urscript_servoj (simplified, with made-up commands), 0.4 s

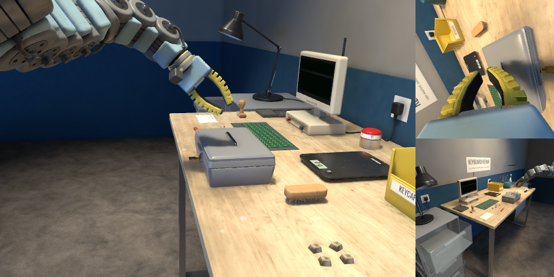R joints 71 10 -35 11 -101 -30 -21, 567 -426 1066, -22 -69 -69, 10 69 -72, 14. Torso joints 435. Base. Camera -221 -242 1250, 93 -17 -31, -17 -98 2
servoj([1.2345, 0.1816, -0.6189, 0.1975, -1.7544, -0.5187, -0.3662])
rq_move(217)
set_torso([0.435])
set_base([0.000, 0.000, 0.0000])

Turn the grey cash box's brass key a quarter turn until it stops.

servoj([0.8820, 0.1348, -0.5332, 0.2192, -2.0461, -0.4662, -0.1203])
rq_move(220)
set_base([0.000, 0.000, -0.0002])
